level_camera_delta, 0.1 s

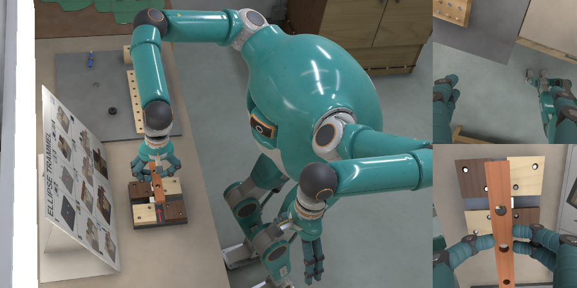R -48 1261 1040, -1 100 1, -98 -1 -21, 19, tips 0 -21 129, 12 16 131, -12 16 130. L 274 1102 729, 0 100 0, -46 0 89, 126, tips 0 75 145, 12 -74 147, -12 -74 147. Base. Camera 1339, 7 73 68, 100 -9 0

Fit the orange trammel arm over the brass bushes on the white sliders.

R500509500499502500485t500506497i500494496m500494498 L500500500500500500500 B500500500
